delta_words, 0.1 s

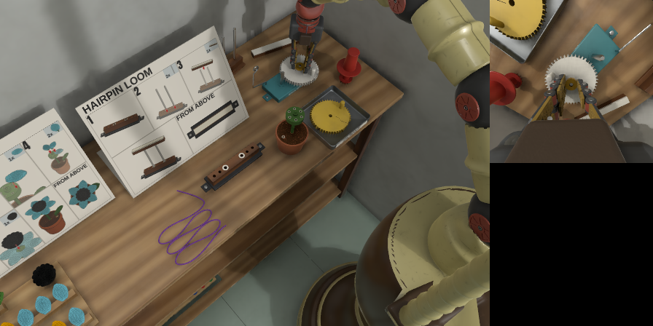R 182 1087 959, 0 100 -1, -99 0 11, 25. Base. Camera 1145, 1 87 49, 100 -1 0

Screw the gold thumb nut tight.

R right 0 cw 28 close 10 B500500500
